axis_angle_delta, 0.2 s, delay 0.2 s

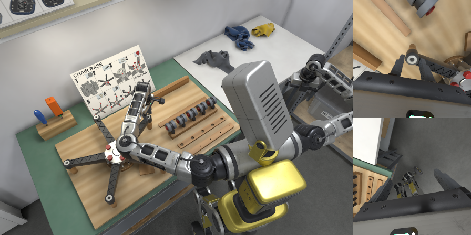R 300 -380 257, 0 0 -100, -57 -82 0, 110. L 505 327 131, 0 0 -100, -78 63 0, 39. Base. Camera -231 401 1124, 55 -18 -81, -31 -95 -1

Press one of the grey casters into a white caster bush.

left position: -0.1 0.0 1.0; rotation: 0.04 0.20 0.98 1.3
